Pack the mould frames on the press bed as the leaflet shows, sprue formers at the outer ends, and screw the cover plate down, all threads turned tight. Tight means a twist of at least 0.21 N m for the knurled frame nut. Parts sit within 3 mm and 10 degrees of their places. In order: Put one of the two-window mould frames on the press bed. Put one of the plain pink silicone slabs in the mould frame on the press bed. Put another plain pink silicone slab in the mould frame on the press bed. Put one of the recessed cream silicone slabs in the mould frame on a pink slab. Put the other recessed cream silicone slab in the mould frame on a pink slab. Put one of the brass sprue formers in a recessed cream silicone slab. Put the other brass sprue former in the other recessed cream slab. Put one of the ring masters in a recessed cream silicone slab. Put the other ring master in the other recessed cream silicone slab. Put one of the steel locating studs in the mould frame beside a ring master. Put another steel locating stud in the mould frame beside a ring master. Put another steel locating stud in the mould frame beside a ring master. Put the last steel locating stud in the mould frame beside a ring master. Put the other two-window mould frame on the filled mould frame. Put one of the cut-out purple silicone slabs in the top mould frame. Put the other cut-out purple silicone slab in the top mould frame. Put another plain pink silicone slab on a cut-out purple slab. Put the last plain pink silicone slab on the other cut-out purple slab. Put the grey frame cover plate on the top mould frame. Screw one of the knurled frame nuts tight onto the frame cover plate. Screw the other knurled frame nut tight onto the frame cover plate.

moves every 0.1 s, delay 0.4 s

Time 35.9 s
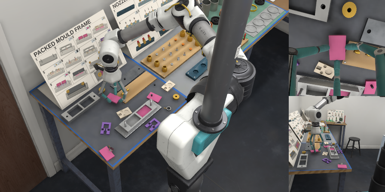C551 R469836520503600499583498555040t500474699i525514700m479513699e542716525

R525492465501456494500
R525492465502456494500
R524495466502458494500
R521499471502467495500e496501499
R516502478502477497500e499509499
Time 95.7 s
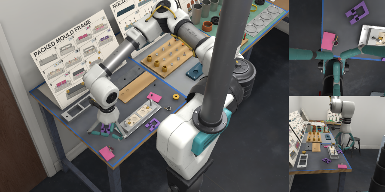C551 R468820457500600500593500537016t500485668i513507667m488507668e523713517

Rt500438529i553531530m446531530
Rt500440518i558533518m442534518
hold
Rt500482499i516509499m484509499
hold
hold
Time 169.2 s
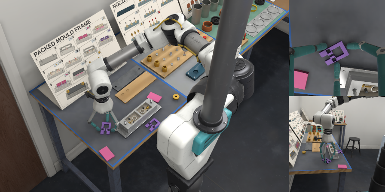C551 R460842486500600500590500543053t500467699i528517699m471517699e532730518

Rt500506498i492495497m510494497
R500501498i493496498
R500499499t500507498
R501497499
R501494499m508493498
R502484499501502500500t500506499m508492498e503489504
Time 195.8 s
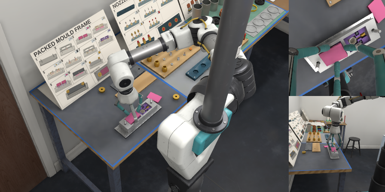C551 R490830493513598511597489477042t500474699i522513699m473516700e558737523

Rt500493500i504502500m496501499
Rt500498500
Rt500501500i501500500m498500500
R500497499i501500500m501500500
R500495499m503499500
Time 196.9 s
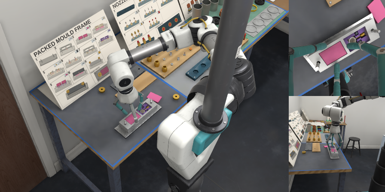C551 R490829493513598511597489477055t500466699i529517699m470517699e558736523

R510493509502500502500
R522489521503500504500
R537489536506501507500
R547493545507501509500
R553497552509501510500
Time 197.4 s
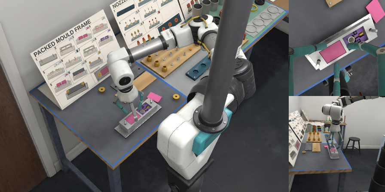C551 R490827493513598511597489477054t500466699i529517699m471516699e558736524

R553501554509501510500e583474492
R549510552509501510500
R542519548509500509500
R529527537506500506500
R515528526504500504500
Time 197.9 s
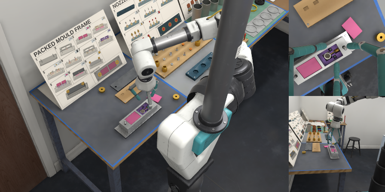C551 R505824509504598519597501476054t500466699i529517699m471516699e582729525

R505521513
hold
hold
hold
R500503499
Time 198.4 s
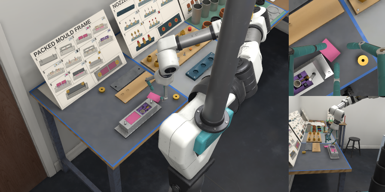C551 R520834530492595529596515476054t500466699i529517699m471516699e604724521

R499507500
R499509499
R500508499
R501506498
R500504499
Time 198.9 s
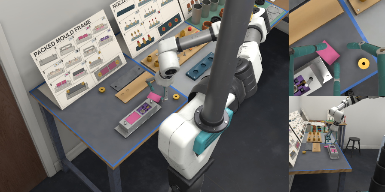C551 R520836531492595530596516476054t500466699i529517699m471516699e604724520

R497501500
R495500502
R494499503
R494499503
R492499503
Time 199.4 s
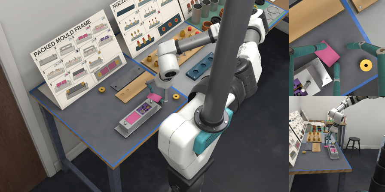C551 R520839531492595530596516476054t500466699i529517699m471516699e603726520

R492499503
R493499502
Rm500500501
R500497499
R502495498m500500501
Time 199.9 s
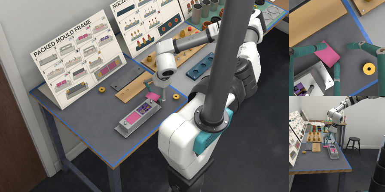C551 R518839533492595530596516476054t500466699i529517699m471517699e601727521

R502490498
R501485498
R501487498m500500499
R500492498
hold
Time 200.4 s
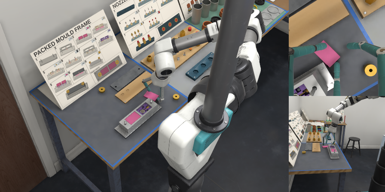C551 R517839533492595530596516476054t500466699i529517699m471517700e600727521

hold
hold
R498499498497491498500
R496500498493481497500
R494500498489470495500e500494501
R492501498487463493500e495495503
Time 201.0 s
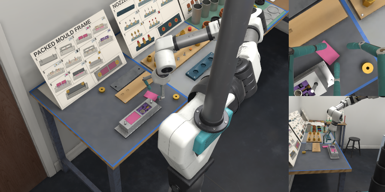C551 R517835533492595530596516476054t500466699i529517699m471517699e601726521

R490501497486459491500e487499505
R489501496487460490500e479503506
R490501496490466490500e477505506
R492501496493474492500e479504505
R496500497496484495500
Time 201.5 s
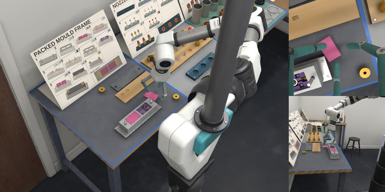C551 R515836532491598517600509504054t500466699i529517699m471517699e601724522

hold
hold
R500499498
hold
R499500498
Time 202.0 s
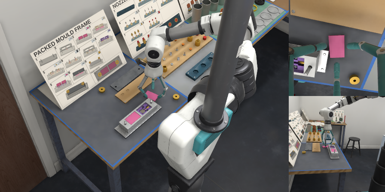C551 R512837530500600500588500548054t500466699i529517699m471517699e592725524

R500503499
R500507499501499500500
R500510499
R500511499
R500509499
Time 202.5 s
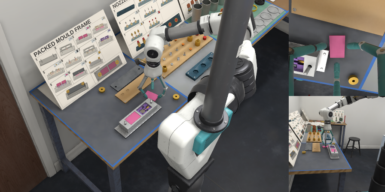C551 R512837530500600500587500550054t500466699i529517699m471517699e591725524

R500506499
R500503499
hold
hold
Rt500502501i499499501m502499501
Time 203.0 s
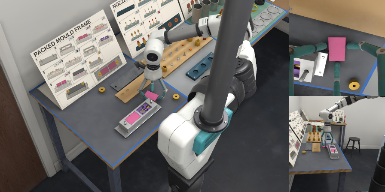C551 R512842530500600500586500550054t500466699i529517699m471517699e590727524

Rt500508501i494496501m507496501
Rt500512500i490494500m510494500
Rt500513500i489493500m511493500
Rt500502499i497498499m503498499
Rt500506497i492495497m508495497
Rt500507497i490494496m510494496
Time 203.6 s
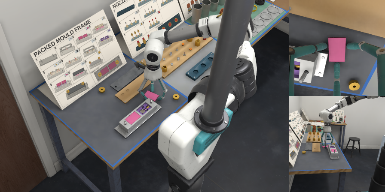C551 R512842530500600500586500550051t500468700i527516700m472516700e590728524

R500500498
R501498498m508496498
R501495498i491494498
R500490498500501500500
R499480497500505500500
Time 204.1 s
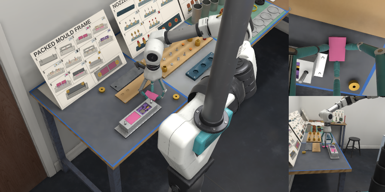C551 R512842530500600500586500550042t500473699i525515699m476514699e590728524

R498470495499511499500
R497466491498524498500
R494466487497536497500
R492469483496544496500
R491473480496547496500
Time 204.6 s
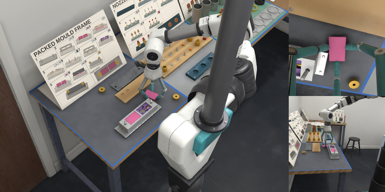C551 R512840530500600500587500550042t500473699i525515699m476514699e591727524

R490476477495548497500e498497501
R490479474495548498500e500496501
R489482472495548499500e503497500
R489485471494548500500e506498499
R489490469494548501500
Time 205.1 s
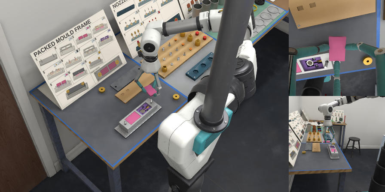C551 R509826524503600495600497501042t500473699i525515699m476514699e591724525

R489494469494548501500i490494498m508497499
R490503470495548502500
R492511474495545502500
R494521480496532502500
R497526488
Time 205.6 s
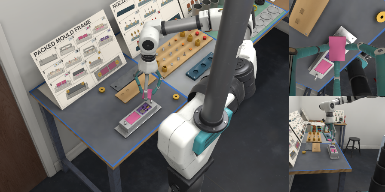C551 R504819513497599486576494435042t500473699i525514699m476514699e592722525

R498521493
hold
hold
hold
R501499500
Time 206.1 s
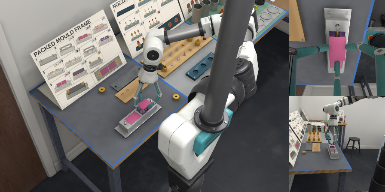C551 R500825503486598485530489405042t500474699i524515699m477515700e594726523

R501500501501501501500
R501500502
R502500502
R501501501500500500500
R501503500
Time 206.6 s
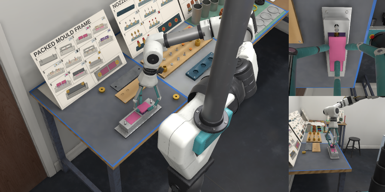C551 R500828502486598485530489405042t500474699i524515699m477515700e593728523

R500504499
R501504499
Rt500506499m508495498
R501501499
hold
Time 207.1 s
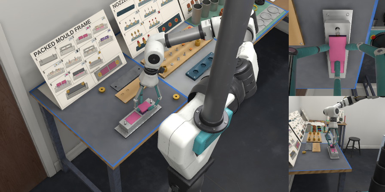C551 R501829504485598485529490405042t500474699i524515699m477515700e594728523

hold
Rt500503500i495497499m504498499
Rt500500499i500500501m501500500
Rt500499500i501500500m499500500
Rt500498500i502501500m499501500
Rt500498500i503501500m499501500
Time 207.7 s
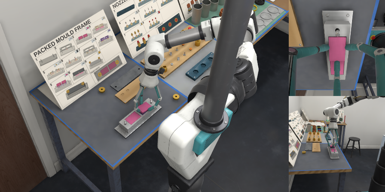C551 R501830504485598485529490405042t500473699i524515699m476514700e594728523

Rt500497500i503501500m498502500
Rt500496500i505502500m497502500
Rt500496500i506502500
Ri505502501
R500499499t500499500i504502501
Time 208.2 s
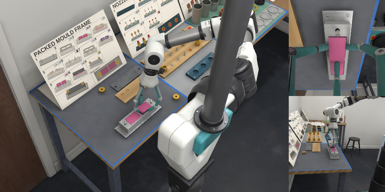C551 R501830504485598485529490405046t500471699i525516699m474515700e594728523

R500498499t500501500i504502501
R500496499i505502501
R500494499
R500490498i501500500
R500489498i497498500
Rt500499501
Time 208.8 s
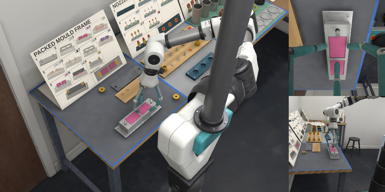C551 R501830504485598485529490405054t500467699i529518699m471517700e594728523

hold
hold
hold
R500488509500500499500t500495500i504502500m495502500
R501480522499500498500t500489500i509505500m490505500
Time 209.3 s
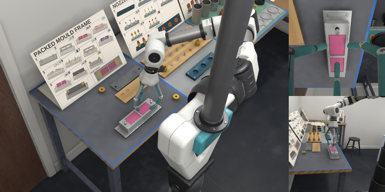C551 R501827504485598485529490405054t500467700i529517700m471517700e595727523

R502483544497500496500t500486500i513507500m487507500
R503494561495500493500
R503503573494500491500e476501506
R502506577495500491500
R503508577495500491500
R503508576495500491500
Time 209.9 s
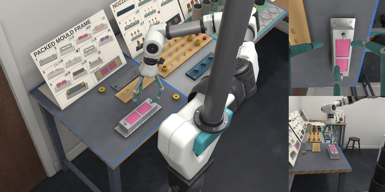C551 R502822513488598483529487405079t500454700i540523700m460523700e595725523

R503508570495500491500
R503509564496500492500
R504514550498500494500
R504521532
R504521515
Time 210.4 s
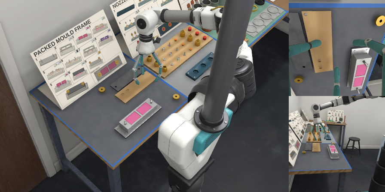C551 R504826546501596473526474407084t500452700i542524700m458524700e581727526

R503514504502500499500
R502505500
hold
hold
hold
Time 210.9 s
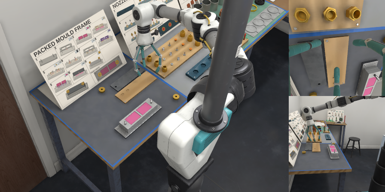C551 R505833563507595469524468408084t500451700i542524700m458524700e560733525

R500503499
R500506499
R500509499
R500508498
R501506498
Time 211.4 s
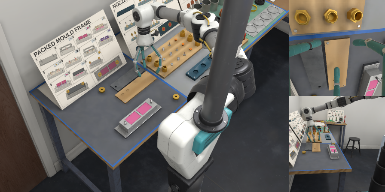C551 R506834564508595470524469408084t500451700i542524700m458524700e559734524

R500504498
R498501497
R495500496
R491499495t500499500
R489499496
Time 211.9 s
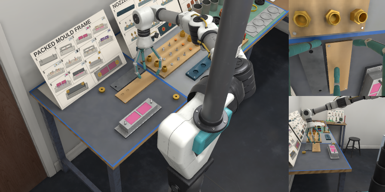C551 R506838564508595470524469408084t500451700i542524700m458524700e557736523

R488499496t500498500
R488499496
R488499496
R488499496t500498500
R488499496
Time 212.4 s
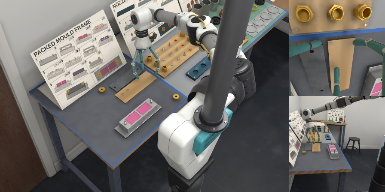C551 R503838563508595471524470408084t500452700i542524700m458524700e555736523

R488499495
Rt500497500
hold
R500498497
R502496498t500498500
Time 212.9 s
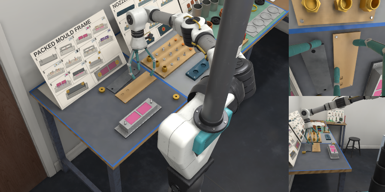C551 R498838563508595471524470408084t500452699i542524700m458524700e550737522

R502490498
R501484498
R501485498t500501500
Rt500502500
hold
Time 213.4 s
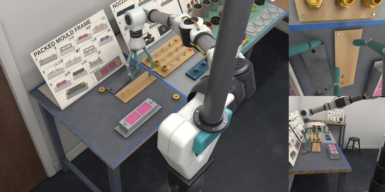C551 R497838562508595471524470408086t500450699i542524700m458524700e548737521

hold
hold
hold
hold
R501498497
